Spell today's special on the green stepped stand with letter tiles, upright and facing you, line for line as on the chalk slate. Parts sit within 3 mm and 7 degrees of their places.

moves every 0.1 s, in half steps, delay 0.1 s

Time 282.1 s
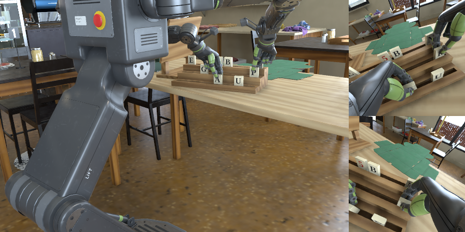C519 R581565592470594518551500586009t515534625i524558626m507558626r490540566l479539560e578491491 L544571597530594483449500414009t515467625i524444627m507442626r490460566l479461560e443528606

R497496497t502521493i498493497m499491496r500500497l501500497 Lt502479492i498508496m499509496l501500497
R497488497t502520493i498492497m500491496 L497488500t502481493i498509497r500500497
R499476499i499491497m500490496r500500497l501501497 L497476500t502482494r500500497l501499497
R497460500r500500497 L497460500
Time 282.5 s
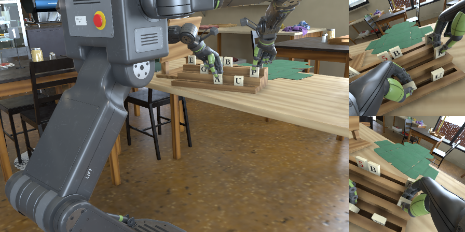C519 R581565592470594517551500586007t515536624i523558625m506558625r490540563l479539557e578491491 L544571598530594483449500414007t515465624i524443625m506443625r490460563l479461557e443528606

R496446498l500500498 L497446500r500500497e507472510
R496432498r500500497l500500498 L499432499i498510496r500500497l500500498e508464512
R492426497 L496426498e504464513
R468430492500506500500r500501497l500501498 L487426501500506500500r500499497l500500498e495464515
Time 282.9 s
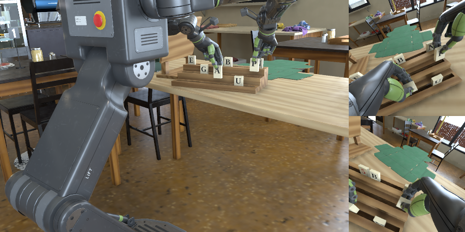C519 R581554592470594518551500586007t515536625i524558625m507558626r491540560l479539555e578486488 L544560598530594483449500414007t515465624i524443626m506443625r490460560l479460554e444523608

R441444484500512500500 L474434505500512500500e481468518
R420460479500514500500 L456442506500514500500e460474521
R407472474500514500500r499501498l500501498 L439454508500514500500r499499499l500499499e444476522
R400482473500516500500 L429466512499514501500
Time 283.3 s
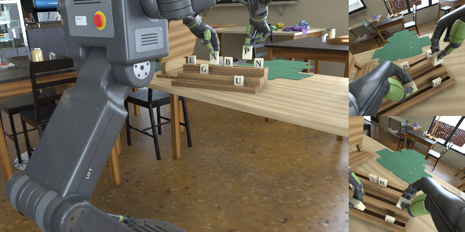C519 R571542589472594520557500582007t515536625i524558625m507558626r491541558l479540553e577474485 L539545598529594481443501418007t515465624i523443625m506443625r490459557l479460552e439516612

R400488473500516500500 L426474512497516500500
R402492474500516500500r500502499 L425482510499516499500r500498499l500499499
R400492473499516501500 L423488511500516500500
R402494471499516501500 L422492510499516501500
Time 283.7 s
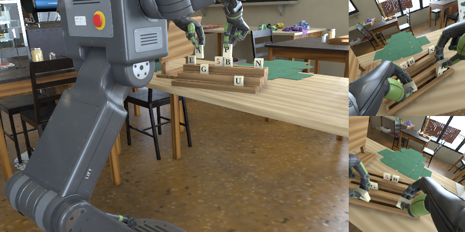C519 R549539583475594523566499575007t515536625i524558625m507558626r490542556l478541551e575469486 L523540600527594478434501425007t515465624i523444625m506443625r490458556l478459551e422513615

R405496471500514500500 L423492511499514501500
R415498476500512500500e474484551 L432494509500512500500
R431498479499510501500 L445498505500512500500
R461498487499506501500 L470498503
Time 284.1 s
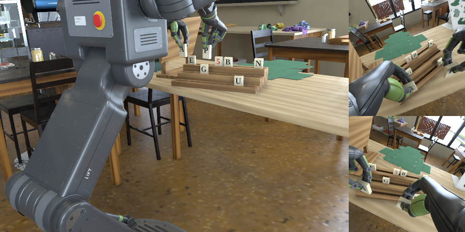C519 R529538577477594526574499568007t515536625i524558625m507558626r490543556l478541551e571466495 L506538603524594475426501432007t515465624i523444625m506443625r490457556l478458551e404511615

L492498500
R500500497
hold
hold
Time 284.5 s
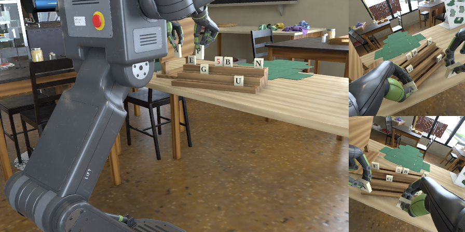C519 R524539576478594526575500566007t515536625i524558625m507558626r490543556l478541551e569465499 L502539603523594474424501435007t515465624i523444625m506443625r490457556l478458551e399510614

hold
hold
hold
L502498496
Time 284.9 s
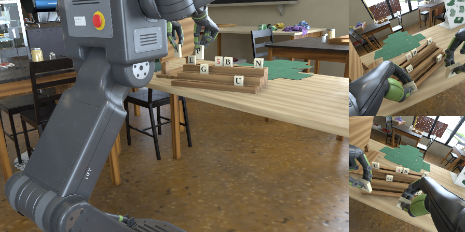C519 R524538576477594526575500566007t515536625i524558625m507558626r490543556l478541551e569465499 L502539603523594474424501435007t515465624i523444625m506443625r490457556l478458551e399510614

hold
hold
hold
B500501500
B501506500
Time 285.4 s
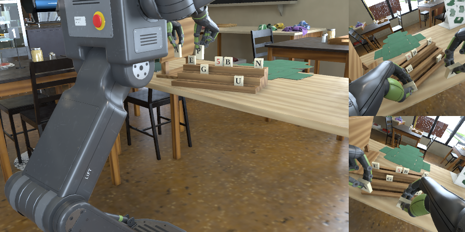C519 R524538576477594526575500566007t515536625i524558625m507558626r490543556l478541551e569465499 L503539603523594474424501435007t515465624i523444625m506443625r490457556l478458551e399510614

R500498497 B503512500
B504518500
B506524500
B507530500
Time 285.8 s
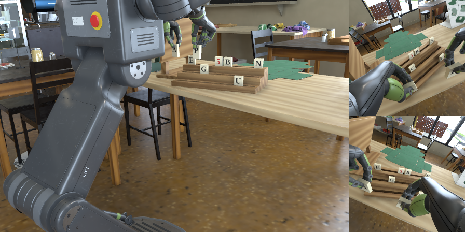C519 R521538580477594526575500566007t515536625i524558625m507558626r490543556l478541551e566465502 L499539608523594475424501435007t515465624i523444625m506443625r490457556l478458551e397510618

B508535500
B509540500
B510544500
B511549500
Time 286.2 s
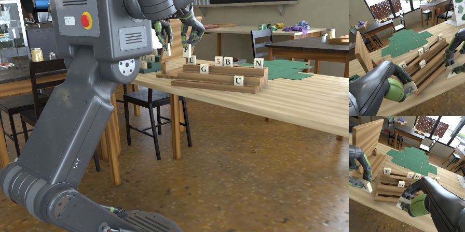C519 R510539593477594526575500566007t515536625i524558625m507558626r490543556l478541551e557465515 L489539621523594474424501435007t515465624i523444625m506443625r490457556l478458551e387510630

B512553500
B513556499
B513558499
B513561500
